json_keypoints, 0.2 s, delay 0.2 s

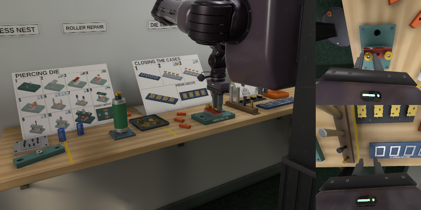R 405 -361 92, 0 0 -100, 7 -100 0, 30. L 398 -71 64, 0 0 -100, 99 -12 0, 27. Base. Camera -466 633 399, 87 -41 -28, -44 -90 -5
{"right": {"points": [405.1, -361.6, 211.6, 403.4, -336.0, 91.7, 406.8, -386.2, 91.5]}, "left": {"points": [397.8, -70.4, 183.8, 420.9, -73.4, 63.8, 374.7, -67.7, 63.8]}, "base": [0.0, 0.0, 0.000]}

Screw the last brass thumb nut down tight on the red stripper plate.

{"right": {"points": [405.0, -361.7, 211.4, 403.4, -336.1, 91.6, 406.7, -386.3, 91.3]}, "left": {"points": [398.4, -70.7, 183.1, 402.6, -79.6, 63.1, 393.3, -61.9, 63.1]}, "base": [0.2, 0.1, 0.000]}
